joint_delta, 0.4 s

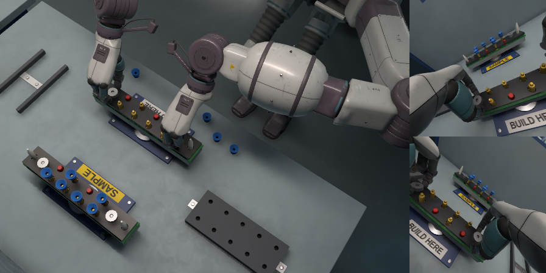R joints 139 51 -92 115 69 -72 56, 753 -143 102, 0 -3 -100, 98 21 -1, 16, tips 21 33 153, 23 82 155, 9 56 79. L joints 140 42 -94 117 65 -87 87, 741 87 101, 0 -1 -100, -98 -20 0, 14, tips 22 -34 153, 23 -82 154, 9 -56 79. Torso joints 269. Base. Camera 1088 429 1058, -36 -27 -89, -63 78 2

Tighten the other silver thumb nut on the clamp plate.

R476528525441695625092496t500505501i500501500m500499514 L539416455449560335788496t500500500i500503500m499502514 T498 B500500500
